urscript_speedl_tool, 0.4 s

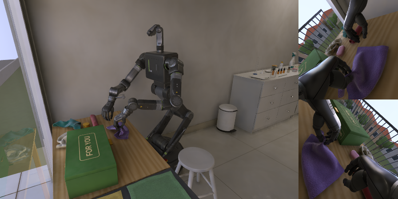R -326 644 1292, 0 100 0, -44 0 -90, 16, tips 14 31 124, 22 63 126, 4 61 125, -13 61 122, -27 64 109. L -222 653 1161, 0 100 0, 100 0 -8, 1, tips 17 -42 123, 22 -59 125, 4 -57 125, -13 -52 122, -27 -54 109. Base. Camera 1419, -1 35 94, 100 1 0

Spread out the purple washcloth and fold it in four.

speedl(in_tool([-0.005, -0.004, -0.009, 0.00, 0.00, 0.05]), a=5) # right
rq_move(170) # right
set_thumb([0.001, -0.003, 0.000]) # right
set_index([-0.001, 0.006, 0.000]) # right
set_middle([0.000, 0.006, 0.000]) # right
set_ring([0.000, 0.010, 0.000]) # right
set_little([0.000, 0.008, 0.000]) # right
speedl(in_tool([0.006, 0.013, -0.003, 0.01, 0.00, -0.06]), a=5) # left
rq_move(255) # left
set_thumb([0.000, 0.000, 0.000]) # left
set_index([0.000, 0.000, 0.000]) # left
set_middle([0.000, 0.000, 0.000]) # left
set_ring([0.000, 0.000, 0.000]) # left
set_little([0.000, 0.000, 0.000]) # left
set_base([0.000, 0.000, 0.000])
